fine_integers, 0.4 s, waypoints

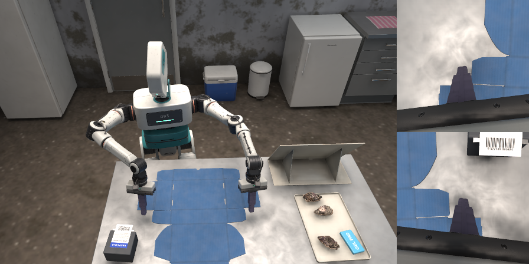R 625 -165 42, 30 -5 -95, -34 -94 -6, 0. L 710 354 44, 31 -5 -95, 4 -100 7, 0. Base. Camera 1539 -30 1333, -74 12 -66, 17 98 -2
62488,-16548,4224,-30438,5571,-4862,0,70964,35388,4394,30438,716,4763,0,0,0,0

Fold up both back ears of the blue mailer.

62694,-14987,1631,-30419,5708,-4869,0,70816,34830,1572,30440,724,4762,0,-16,-8,1
